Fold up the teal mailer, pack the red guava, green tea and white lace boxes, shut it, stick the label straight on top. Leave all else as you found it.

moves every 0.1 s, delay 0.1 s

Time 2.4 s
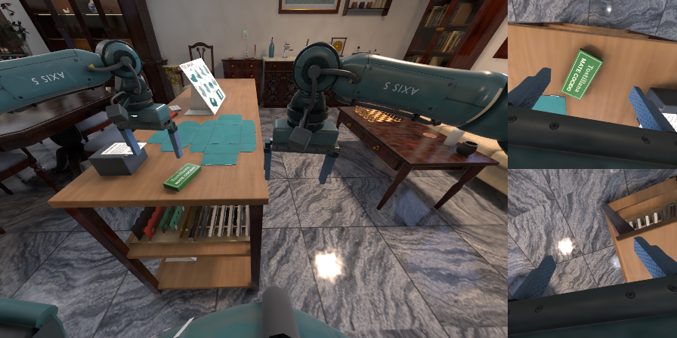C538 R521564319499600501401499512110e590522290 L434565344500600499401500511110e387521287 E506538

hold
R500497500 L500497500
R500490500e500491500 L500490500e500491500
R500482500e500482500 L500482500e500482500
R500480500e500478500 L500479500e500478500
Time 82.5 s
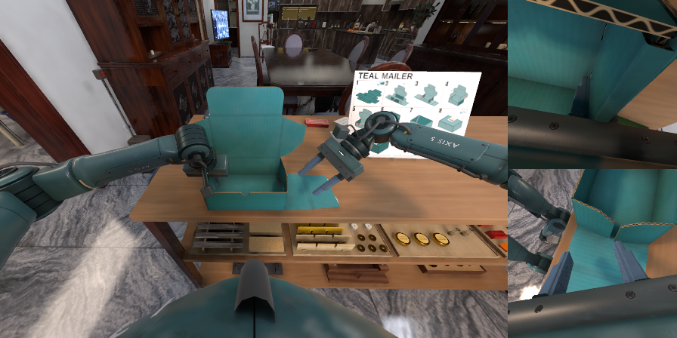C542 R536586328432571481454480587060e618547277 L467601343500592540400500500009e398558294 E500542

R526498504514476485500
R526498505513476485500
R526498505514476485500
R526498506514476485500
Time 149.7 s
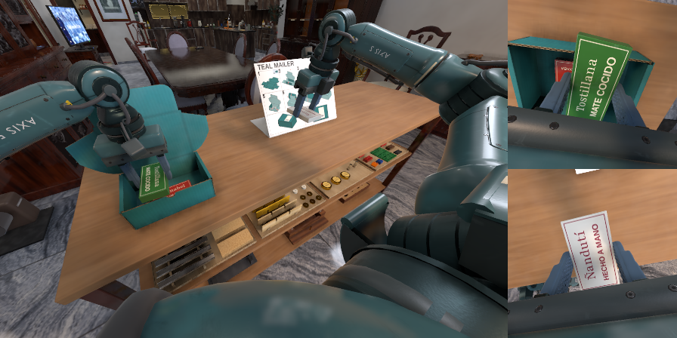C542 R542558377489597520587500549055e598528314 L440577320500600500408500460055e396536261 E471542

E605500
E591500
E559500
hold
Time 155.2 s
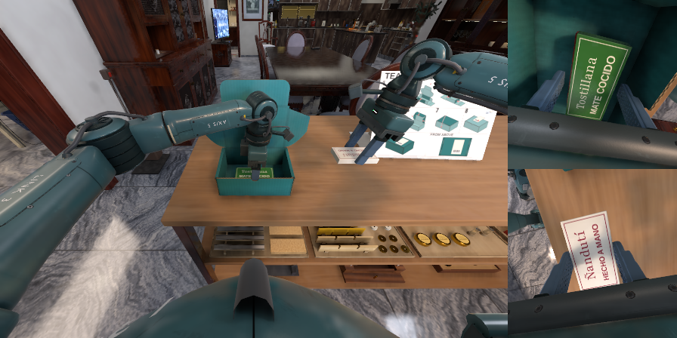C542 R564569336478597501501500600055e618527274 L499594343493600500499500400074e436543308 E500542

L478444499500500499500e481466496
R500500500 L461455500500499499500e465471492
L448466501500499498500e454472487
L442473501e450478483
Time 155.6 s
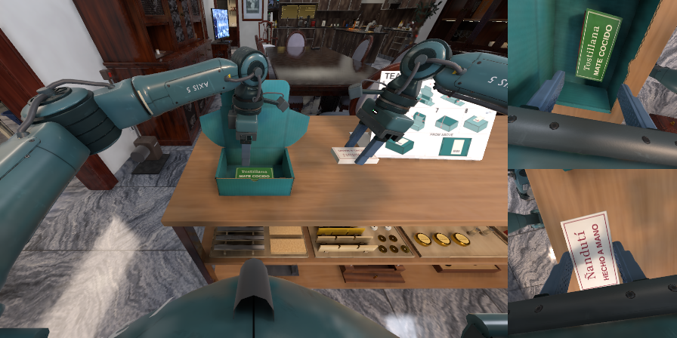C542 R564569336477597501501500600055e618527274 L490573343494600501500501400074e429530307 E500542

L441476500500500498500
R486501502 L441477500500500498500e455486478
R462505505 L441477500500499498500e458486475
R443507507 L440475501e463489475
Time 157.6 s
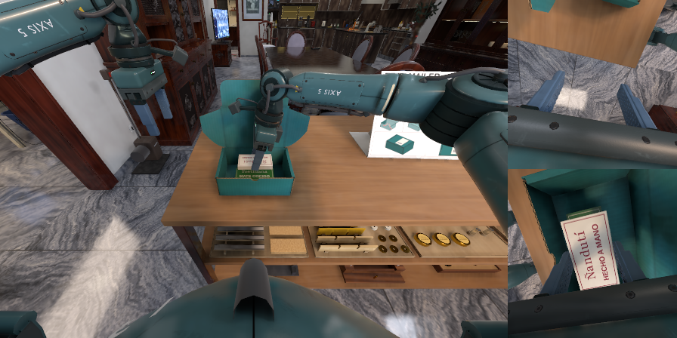C542 R499583344477597500501500600055e575527304 L441552343500600501501501400074e394517288 E500542

R500514499
hold
hold
hold
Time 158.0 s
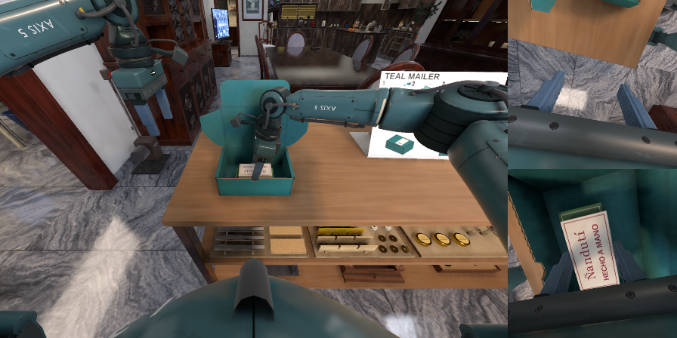C542 R499590344477597500501500600055e575529305 L441552343500600501501501400074e394517288 E500542

R500500500500500500519
hold
hold
hold
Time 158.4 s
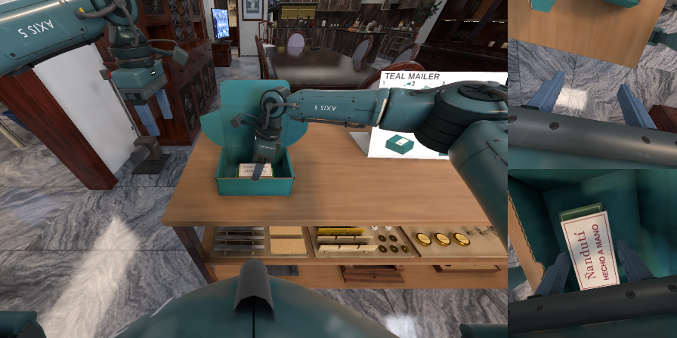C542 R499590344477597500501500600070e575529305 L441552343500600501501501400074e394517288 E500542

hold
hold
R501486501
R503463501500500499500
R511447502500500498500
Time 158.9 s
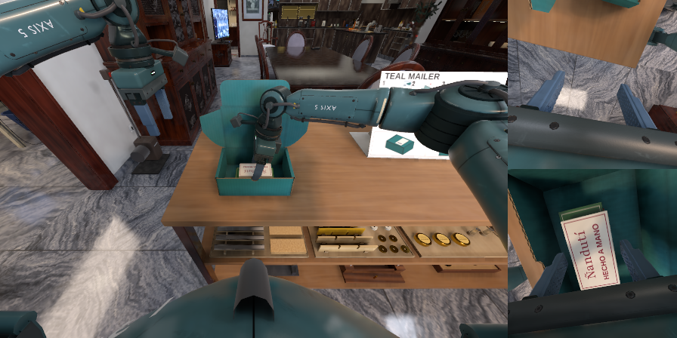C542 R499588344477597500501500600074e575529304 L441552343500600501501501400074e394517288 E500542

R525447502500500496500
R539452503500501493500 L512495502
R546458503500501492500 L533487504500499500500
R549460504500501492500 L547482512
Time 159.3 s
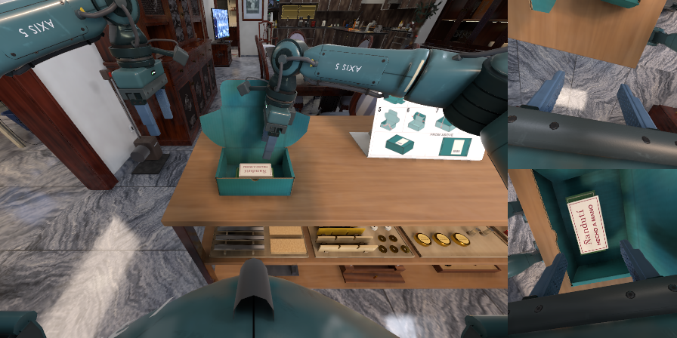C542 R509567345483599501501500600074e579518301 L443552343500600501501501400074e395517289 E500542

R550462504500501492500 L548483522
R545464508500501492500 L539489533
R538468516500501492500 L526495542
R528473525500501493500 L516500542500500500500
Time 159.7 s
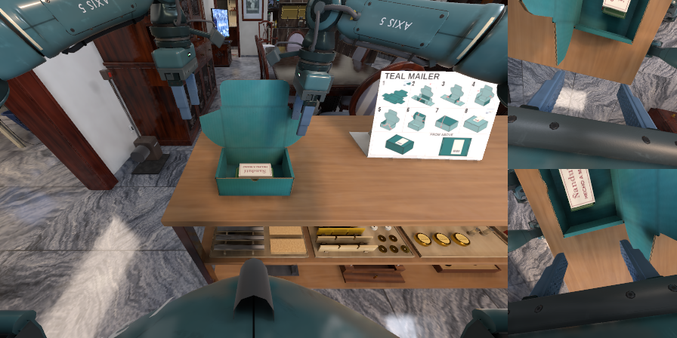C542 R528551346494600501502499600074e586511296 L461545352500600501502501400074e414512298 E500542

R510485534 L507502525
R495494542
R490500534500500499500
R494502516 L498500501
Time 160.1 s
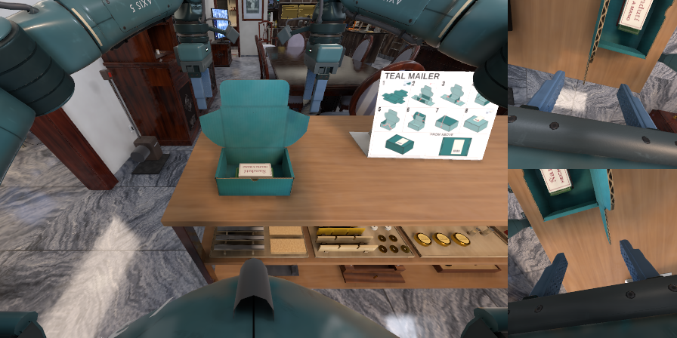C542 R535543360499600501503499600074e574509299 L466545363500600501502501400074e428513302 E500542

hold
hold
hold
R499500501
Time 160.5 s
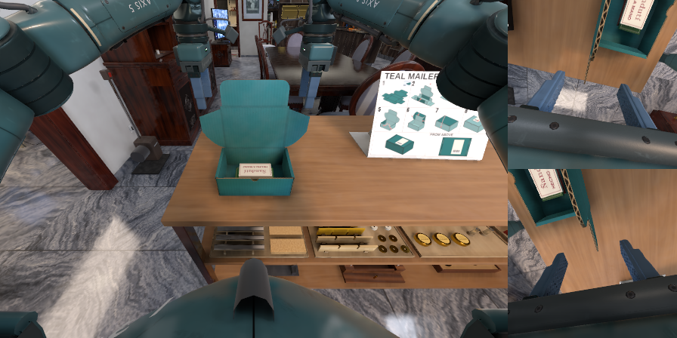C542 R533543364500600500503500600074e568510301 L465545363500600501502501400074e427512302 E500542

hold
L499501500
hold
hold
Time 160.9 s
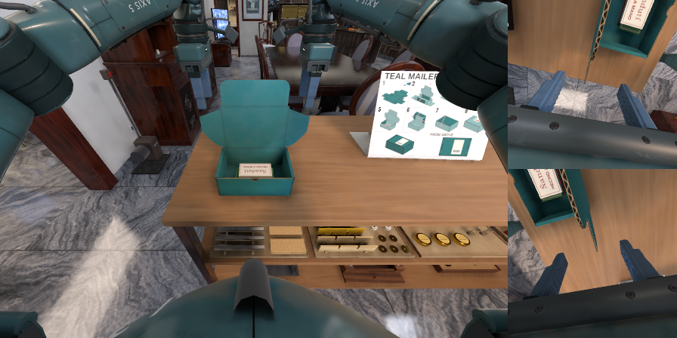C542 R533543364500600501503499600074e568510301 L465545363500600501502501400074e427513302 E500542

hold
R499515499500499500460 L500515502500500500460
R498530499500498500460e512509501 L500531504500500500460
R499535500500498500460 L499537504500500500460
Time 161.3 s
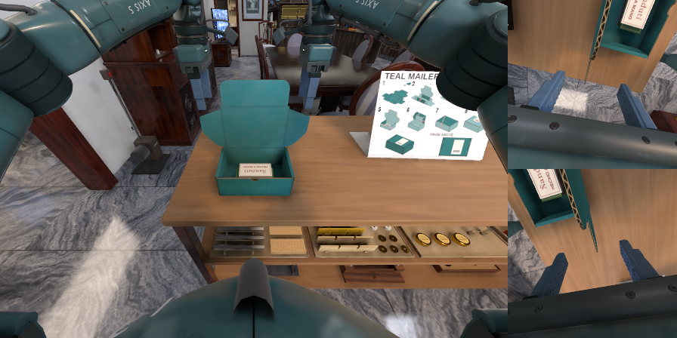C542 R533545364500600501503499600069e569511301 L465547363500600501502501400073e427514302 E500542

R500529500500499500466 L499531501500500500462
R500517499500500500500 L500517500
L501506500
L500500500
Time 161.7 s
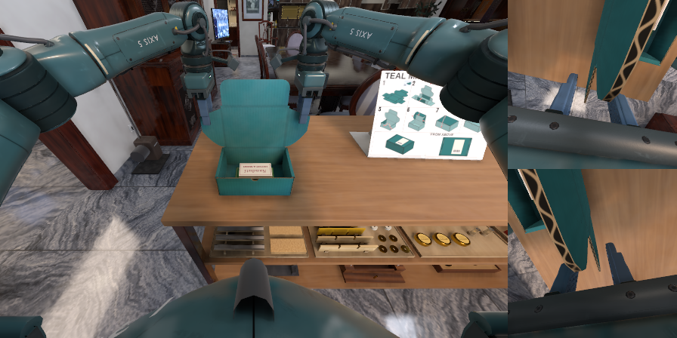C542 R533557364500600501501499600033e573515301 L465559364500600501502501400037e423519303 E500542

hold
hold
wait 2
R500500500500500500474 L500500500500500500474
hold
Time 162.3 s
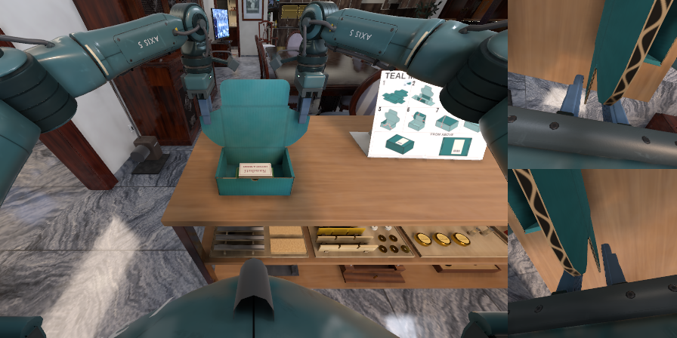C542 R533557364500600501501499600026e573515301 L465559364500600501502501400026e423519303 E500542

hold
hold
hold
hold
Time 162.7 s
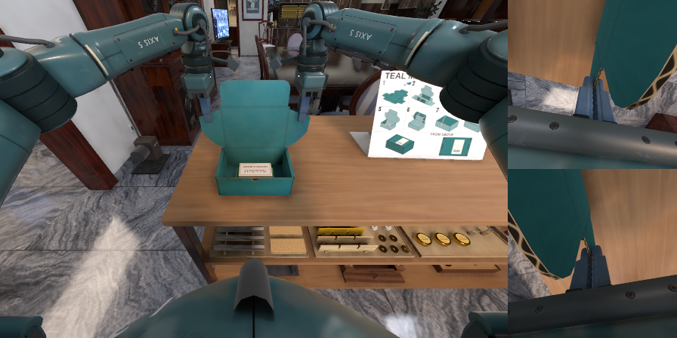C542 R533557364500600501501499600002e573515301 L465559364500600501502501400002e423519303 E500542

R500500500500502500500 L500500499500498500500
R500501496500513500500 L501501496500487500500
R499502492500525500500 L501502492500476500500
R498502490500531500500 L503502490500470499500
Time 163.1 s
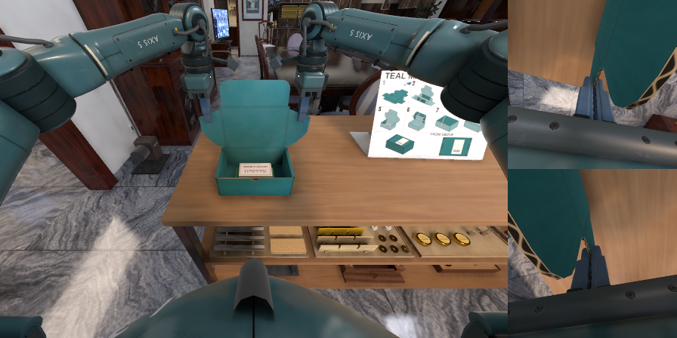C542 R533557363500600501508499600002e574515301 L465559363500600501509501400002e422519303 E500542

R497502490500532500500 L504502491499468499500e494495497
R496502491499532500500 L505502491499468499500
R494502492499532500500 L506502492499468499500
R493502492500532500500 L507502493499468499500
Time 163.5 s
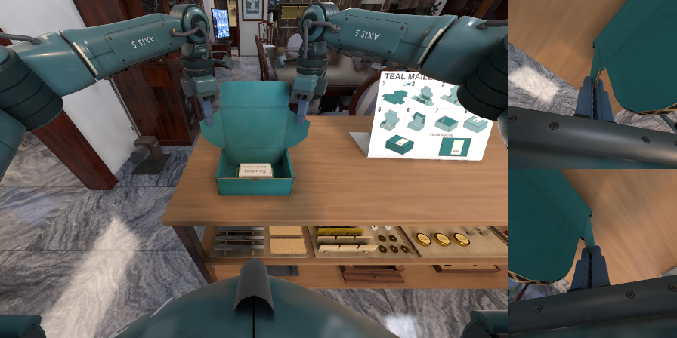C542 R531557359500600501551499586002e577513300 L466560360500600501551501414002e419518302 E500542

R492502493500532500500 L507502493499468499500
R492502494500532500500 L508502494500468499500
R491502495500532500500 L509502495499468500500
R490502497500533500500e493493499 L509502497499468499500
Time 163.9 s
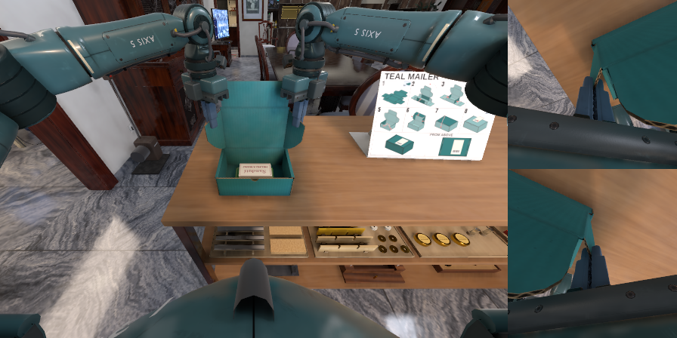C542 R528557356500600502584499555002e577511299 L469560356500600502584501445002e419517301 E500542

R490502498500533500500 L510502498499468499500
R490502499500532500500 L510502499499468499500
R490502499501529500500 L509502499501470499500
R494505493510519500500 L505505493509480499500
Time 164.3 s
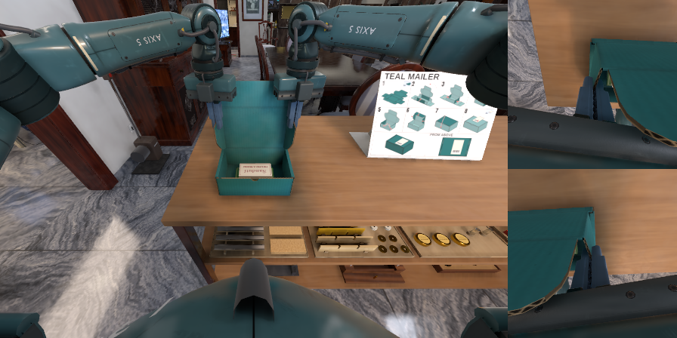C542 R524557355500600501599500512002e575509299 L473560355500600502599500487002e421515302 E500542

R498508486519508500500 L501508486518492499500
R500511482523501500500 L499510482523499500500
R501512483523500499500 L499512483523500500500e470493483
R501514483524500499500 L499514484524500500500
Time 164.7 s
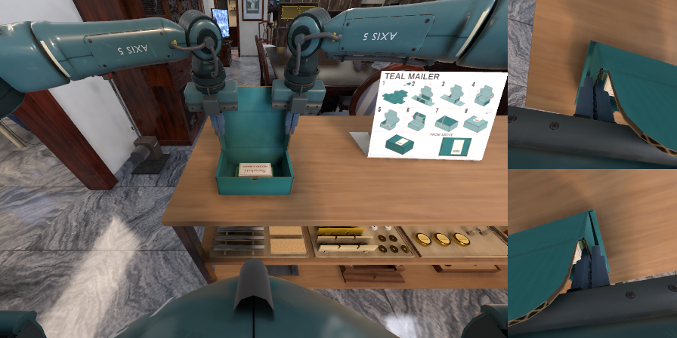C542 R523560350500597523600501494002e584505293 L475563350499597523600500504002e412513297 E500542

R501515484523500500500e514489485 L499515484523500499500
R500516485523501500500 L499516486523499499500
R500518487522501500500 L499518488523499499500
R501519489519501500500 L500519489519500500500
